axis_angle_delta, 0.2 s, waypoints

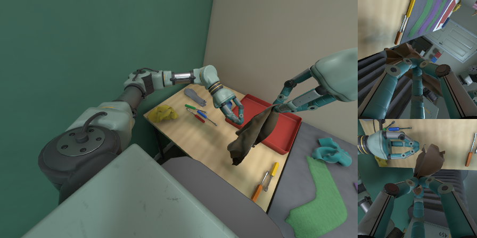R 433 -12 370, 3 37 -93, -66 -69 -30, 2, tips 0 -6 148, 7 7 148, -7 8 147. L 482 57 205, -21 -88 -42, 79 -41 46, 0, tips 0 6 148, 6 -4 149, -5 -4 149. Base. Camera 86 50 591, 49 41 -77, 64 -77 0

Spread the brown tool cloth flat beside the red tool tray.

right position: 0.0 0.0 0.0; gripper: 0.0; thumb: 0.0 1.4 -0.8; index: -1.5 -1.2 -1.0; middle: 1.3 -1.1 -0.9
left position: 0.0 0.0 0.0; gripper: 0.9; thumb: 0.0 -1.4 -0.7; index: -1.8 1.1 -1.2; middle: 1.9 1.1 -1.2
base: 0.0 0.0 0.0
